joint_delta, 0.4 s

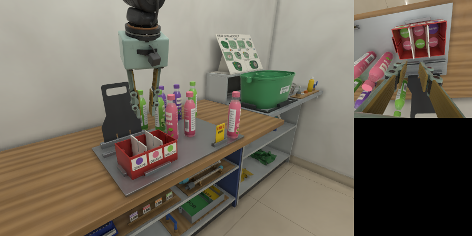R joints 63 22 116 28 31 -70, 419 -599 191, 31 -10 -94, 28 96 -1, 35. Torso joints 21. Camera -124 -317 383, 74 -57 -35, -62 -79 -3

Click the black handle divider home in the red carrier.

R434472483359479858500
